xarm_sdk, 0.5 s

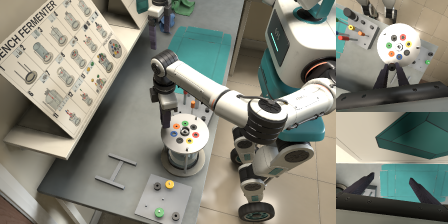R 550 -240 232, 0 0 -100, -39 -92 0, 128. L 519 211 215, 0 0 -100, -26 97 0, 26. Base. Camera 501 791 973, 1 -63 -77, -100 -2 0
right.set_servo_cartesian([550.1, -239.7, 232.0, -179.8, 0.0, -22.9])
right.set_gripper_position(850)
left.set_servo_cartesian([518.6, 211.0, 215.0, -179.9, 0.2, -165.1])
left.set_gripper_position(171)
base.move(0.0, 0.0, 0.0)

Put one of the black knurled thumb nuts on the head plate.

left.set_servo_cartesian([518.1, 211.1, 201.6, -179.8, 0.1, -165.1])
left.set_gripper_position(78)
